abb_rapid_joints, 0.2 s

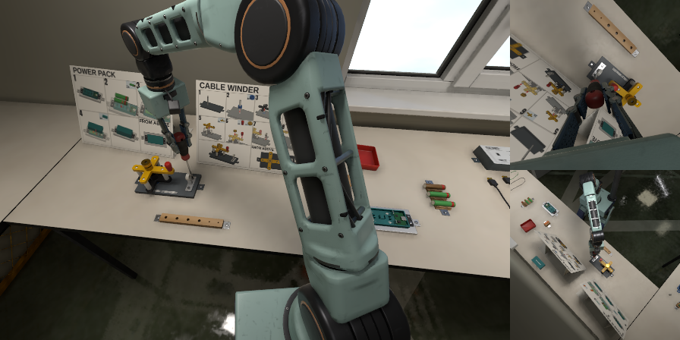R joints -15 36 32 77 -18 72 3, 493 321 989, -1 1 -100, -69 72 1, 30. Torso joints 296. Base. Camera -3 130 1428, 65 -4 -76, -6 -100 0
MoveAbsJ [-14.6,36.2,31.6,76.7,-18.3,72.4,2.9], vmax, fine, tool0;
g_MoveTo 30.4;
Set_torso [295.6];
Set_base [0.0,0.0,0.0];

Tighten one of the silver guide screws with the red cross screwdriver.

MoveAbsJ [-14.1,35.2,32.5,76.3,-18.6,73.5,-0.4], vmax, fine, tool0;
g_MoveTo 1.5;
